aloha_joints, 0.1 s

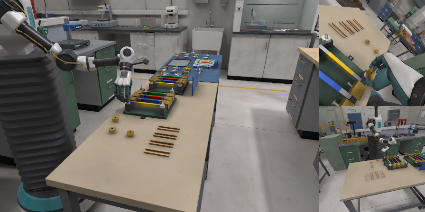R joints 39 1 54 -35 -104 104, 521 -350 933, 0 0 -100, -35 -94 0, 33, tips 15 23 124, 21 72 125, 4 70 125, -12 67 122, -27 68 110. Torso joints 459. Base. Camera 448 -1401 1381, 20 88 -43, 97 -23 -1
[0.673, 0.025, 0.940, -0.605, -1.809, 1.823, 0.34, 0.015, 0.023, 0.124, 0.021, 0.072, 0.125, 0.004, 0.070, 0.125, -0.012, 0.067, 0.122, -0.027, 0.068, 0.110, 0.459, 0.000, 0.000, 0.000]

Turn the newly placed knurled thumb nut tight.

[0.497, 0.034, 1.231, -0.610, -1.621, 1.376, 0.35, 0.015, 0.022, 0.124, 0.021, 0.072, 0.125, 0.004, 0.071, 0.125, -0.012, 0.067, 0.122, -0.027, 0.069, 0.110, 0.459, 0.000, 0.000, 0.000]
